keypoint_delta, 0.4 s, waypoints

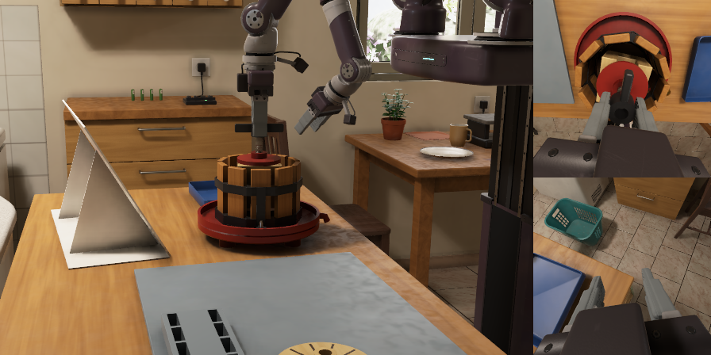R 115 300 1901, -50 73 47, 67 -1 74, 54. L -13 234 1447, 0 100 0, -8 0 100, 34. Base. Camera 465, 0 23 97, 100 -1 0

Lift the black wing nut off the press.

R500500500 L499499501484500483519500515 B500500500
